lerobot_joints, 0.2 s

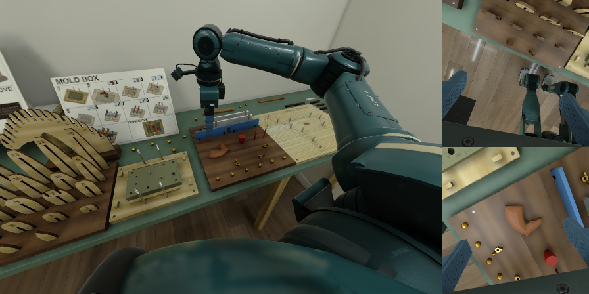R joints 102 49 -87 100 97 -96 -13, 476 -225 175, 8 3 -100, 90 -42 6, 110. L joints -25 135 37 90 130 -93 25, 438 325 298, 0 0 -100, 0 -100 0, 110. Torso joints 373. Base. Head -31 43. Camera 100 -43 437, 62 -38 -68, -52 -85 0
{"right_j1.pos": 102.2, "right_j2.pos": 49.2, "right_j3.pos": -87.3, "right_j4.pos": 100.1, "right_j5.pos": 97.4, "right_j6.pos": -96.3, "right_j7.pos": -13.5, "right_grip.pos": 100, "left_j1.pos": -25.0, "left_j2.pos": 135.2, "left_j3.pos": 37.0, "left_j4.pos": 90.0, "left_j5.pos": 130.1, "left_j6.pos": -92.7, "left_j7.pos": 25.4, "left_grip.pos": 100, "t1.pos": 373.4, "forward.pos": 0.0, "left.pos": 0.0, "turn_left.pos": 0.0, "pan.pos": -31.5, "tilt.pos": 43.0}

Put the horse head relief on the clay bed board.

{"right_j1.pos": 102.9, "right_j2.pos": 50.0, "right_j3.pos": -87.6, "right_j4.pos": 99.2, "right_j5.pos": 99.0, "right_j6.pos": -100.0, "right_j7.pos": -12.3, "right_grip.pos": 100, "left_j1.pos": -25.0, "left_j2.pos": 135.2, "left_j3.pos": 37.0, "left_j4.pos": 90.0, "left_j5.pos": 130.1, "left_j6.pos": -92.7, "left_j7.pos": 25.4, "left_grip.pos": 100, "t1.pos": 373.4, "forward.pos": -0.1, "left.pos": -0.2, "turn_left.pos": 0.0, "pan.pos": -31.4, "tilt.pos": 43.0}
